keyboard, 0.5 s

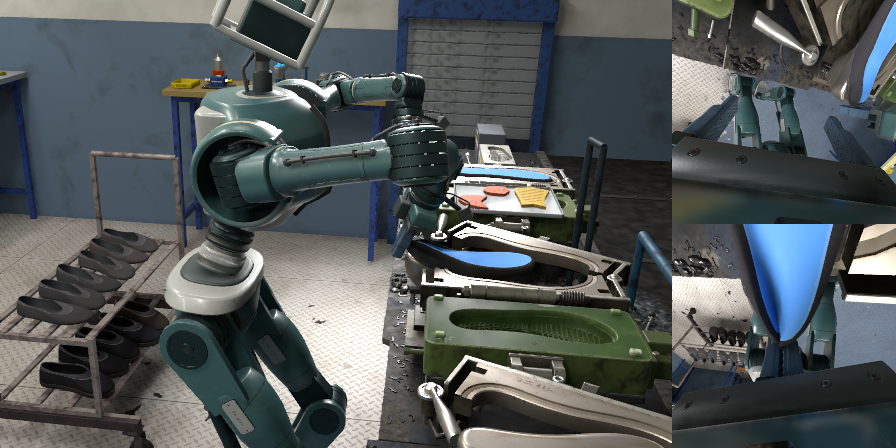R 136 552 1310, -34 92 18, 6 21 -98, 2. L 172 471 1544, 0 91 -42, 2 -42 -91, 110. Base. Camera 743, 1 36 93, 100 -2 0

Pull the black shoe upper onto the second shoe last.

R> d4 f3 s52 k14 q6 l6 x2
